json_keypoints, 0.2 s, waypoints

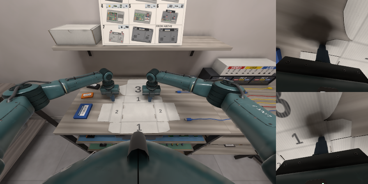R 532 -82 815, 1 0 -100, 2 -100 0, 0. L 538 179 812, -1 -1 -100, 2 -100 1, 0. Base. Head 0 45. Camera 110 0 1315, 71 0 -71, 0 -100 0
{"right": {"points": [530.8, -82.2, 935.0, 531.5, -72.3, 815.0, 531.8, -92.3, 815.0]}, "left": {"points": [539.4, 179.5, 932.1, 538.4, 168.8, 812.2, 537.9, 188.8, 812.1]}, "base": [0.0, 0.0, 0.000], "head": [0.001, 0.785]}

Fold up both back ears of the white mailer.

{"right": {"points": [529.6, -83.3, 929.2, 529.6, -73.9, 809.1, 530.0, -93.9, 809.2]}, "left": {"points": [539.4, 190.9, 935.7, 538.4, 163.5, 818.5, 537.9, 183.4, 815.6]}, "head": [0.003, 0.784]}
